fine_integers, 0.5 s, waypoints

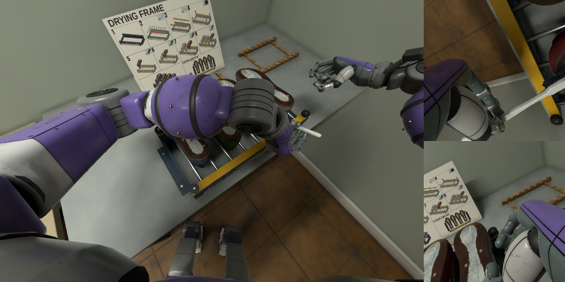R 544 -262 192, -13 81 -57, 99 12 -5, 13, tips 17 27 107, 17 67 108, 6 44 74, -10 40 66. L 366 -189 191, 58 -77 -27, 51 9 85, 0, tips 14 -38 124, 20 -52 125, 4 -53 125, -13 -53 121. Base. Head 6 63. Camera 132 6 535, 45 5 -89, 10 -100 0
54411,-26160,19229,-15401,-16890,-7434,1277,1709,2742,10659,1742,6661,10789,645,4375,7427,-997,4033,6613,36566,-18945,19119,15626,9864,1180,0,1409,-3778,12361,2041,-5189,12477,388,-5296,12461,-1338,-5326,12123,0,0,0,997,10991

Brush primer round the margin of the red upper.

54427,-26133,19264,-15403,-16892,-7434,1272,1706,2749,10658,1737,6664,10793,644,4380,7442,-997,4033,6623,37598,-17125,23036,15550,10021,1208,0,1994,-7262,10465,1928,-2978,11282,492,-4438,12135,-1210,-4681,11836,0,-3,0,997,10980
